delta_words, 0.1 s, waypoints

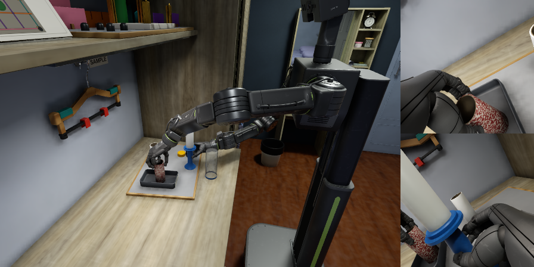R -43 558 881, -60 26 -76, -78 0 62, 18, tips 12 21 105, 19 52 105, 5 52 105, -9 36 47, -18 35 43. L -170 533 765, 0 100 0, 98 0 19, 38, tips 12 -12 104, 21 -62 105, 6 -63 106, -8 -35 52, -18 -33 47. Base. Camera 634, 0 45 89, 100 -1 0

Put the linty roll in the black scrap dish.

R down 2 tipaway 0 close 15t498527490i498484494m500488495r500500500l500500500 L down 1 tipaway 0 close 15t501496500i499501501m500501500r500500500l500500501 B500500500
